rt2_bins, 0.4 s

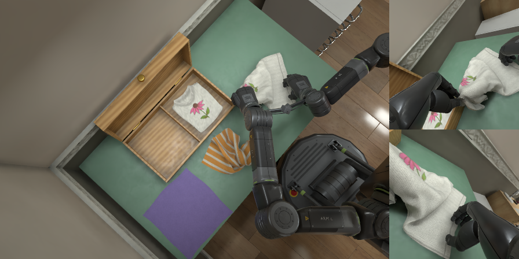R 501 8 799, 2 -2 -100, 89 -46 2, 33, tips 15 23 124, 21 71 125, 4 71 125, -12 72 121, -27 74 110. L 582 197 902, 0 -1 -100, -85 52 0, 0, tips 14 -37 125, 21 -53 126, 2 -51 126, -12 -47 122, -28 -49 109. Base. Camera 506 540 2115, 11 -11 -99, -70 -72 0

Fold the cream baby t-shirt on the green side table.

0 128 127 125 128 128 128 172 128 130 128 128 125 128 128 126 128 128 126 128 128 126 128 128 128 128 128 128 128 255 128 128 128 128 128 128 128 128 128 128 128 128 128 128 128 128 128 128
